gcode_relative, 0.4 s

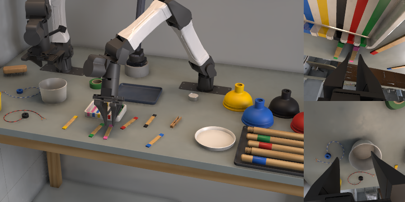R 266 -249 115, -5 -1 -100, 1 100 -1, 75. L 447 50 21, 49 6 -87, -11 99 0, 22. Camera 1811 597 890, -85 -25 -47, -28 96 0

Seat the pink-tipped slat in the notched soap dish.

T2 G91 G1 X1.0 Y-0.6 Z-7.7 A-0.1 B-0.1 C0.2 S21.9
